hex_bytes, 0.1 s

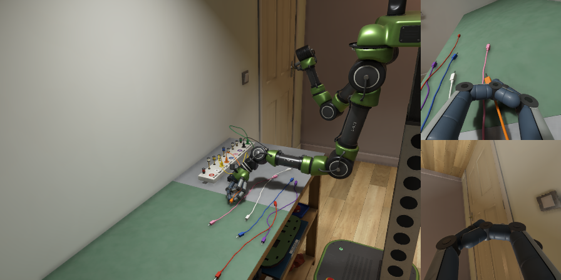R 530 411 2024, -16 53 83, -99 -9 -13, 0, tips 0 -17 145, 12 -21 97, -12 20 147. L 40 792 1226, -42 49 -76, -70 36 62, 0, tips 0 9 146, 12 21 97, -12 -11 144. Base. Camera 1624, -3 39 92, 100 7 0

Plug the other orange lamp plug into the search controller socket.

800800800800800800FFF80080080080080080080080080083A7EE7C18068868A6FFF800800800800800800800800800800800800
